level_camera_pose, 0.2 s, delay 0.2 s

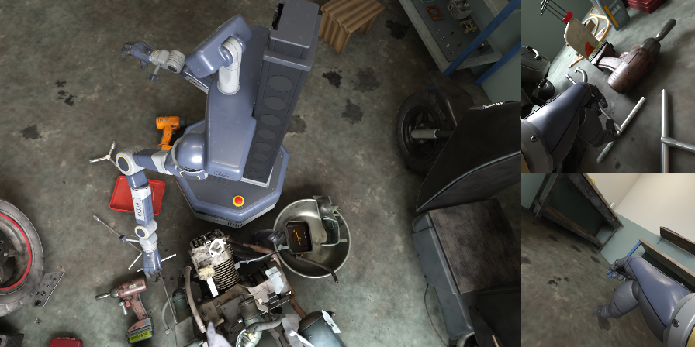R -408 1221 980, -51 83 23, -75 -56 34, 70, tips 14 5 125, 21 90 126, 4 90 125, -12 90 121, -27 90 109. L -298 1592 171, 8 99 -7, -5 8 100, 14, tips 17 -27 107, 18 -67 108, 6 -43 74, -10 -40 66, -22 -39 60. Base. Camera 1641, 10 92 37, 99 -11 0
R398805495449583523425444534070t500500500i500500500m500500500r500500500l500500500 L426898293508599493495508600014t500500500i500500500m500500500r500500500l500500500 B500500500

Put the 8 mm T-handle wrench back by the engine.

Rt500499500l500502500 L424900296506599492467510594014l500500499
